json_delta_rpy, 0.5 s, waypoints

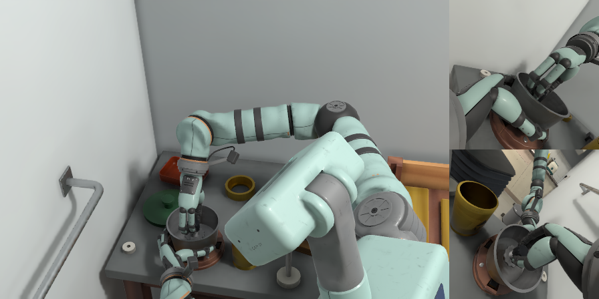R 532 -262 74, 0 0 -100, -21 98 0, 19, tips 14 23 104, 18 55 106, 4 55 105. L 531 -247 46, -8 -98 -17, -100 8 0, 81, tips 13 13 101, 18 -98 99, 3 -96 102. Base. Camera -81 553 1072, 42 -66 -62, -86 -50 -5

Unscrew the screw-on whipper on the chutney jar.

{"right": {"position": {"x": 0.2, "y": 0.5, "z": 0.1}, "rotation": {"roll": -0.2, "pitch": 0.1, "yaw": 64.1}, "grip": 0.06, "thumb": {"thumb_x": -0.9, "thumb_y": 16.2, "thumb_z": -4.9}, "index": {"index_x": -0.8, "index_y": -14.2, "index_z": -4.3}, "middle": {"middle_x": 0.5, "middle_y": -5.2, "middle_z": -1.8}}, "left": {"position": {"x": -0.5, "y": -0.2, "z": 0.2}, "rotation": {"roll": 0.0, "pitch": 0.0, "yaw": -0.1}, "thumb": {"thumb_x": 0.0, "thumb_y": -1.8, "thumb_z": 0.5}, "index": {"index_x": -0.1, "index_y": 2.9, "index_z": 1.1}, "middle": {"middle_x": 0.0, "middle_y": 2.0, "middle_z": 0.6}}}
